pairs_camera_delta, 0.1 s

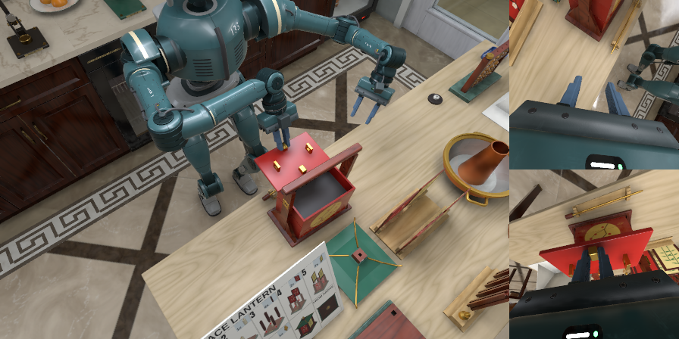R 88 -77 1009, 23 77 59, 84 -46 28, 16. L 361 -179 1116, -27 77 58, -80 -51 32, 45. Base. Camera 1064, -1 -52 -86

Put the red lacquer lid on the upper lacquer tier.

R: position x=+16 y=-9 z=+4 rotation rx=-0.2 ry=+0.3 rz=-0.3 grip=-15 | L: position x=+0 y=+0 z=+0 rotation rx=-0.1 ry=+0.0 rz=+0.0 | base forward=+0 left=+0 turn_left=+0.0
